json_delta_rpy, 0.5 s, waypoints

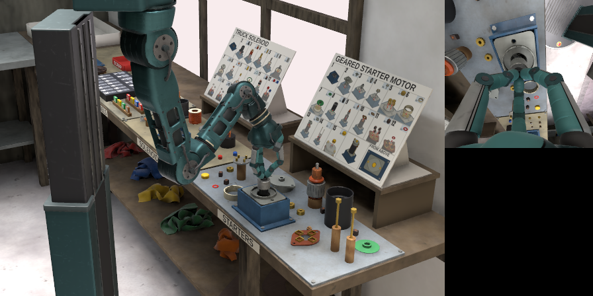R 354 215 137, -1 2 -100, -99 17 2, 4, tips 0 -9 151, 10 6 151, -10 5 152. Base. Camera 340 -1473 951, -6 91 -40, 100 6 0

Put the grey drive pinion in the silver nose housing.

{"arm": {"position": {"x": -0.6, "y": -0.6, "z": -32.2}, "rotation": {"roll": 0.1, "pitch": -0.1, "yaw": 0.0}, "grip": 0.08, "thumb": {"thumb_x": 0.0, "thumb_y": 17.9, "thumb_z": -11.0}, "index": {"index_x": -23.0, "index_y": -14.0, "index_z": -18.0}, "middle": {"middle_x": 25.0, "middle_y": -15.0, "middle_z": -20.0}}, "base": {"forward": 0.1, "left": 0.0, "turn_left": 0.0}}
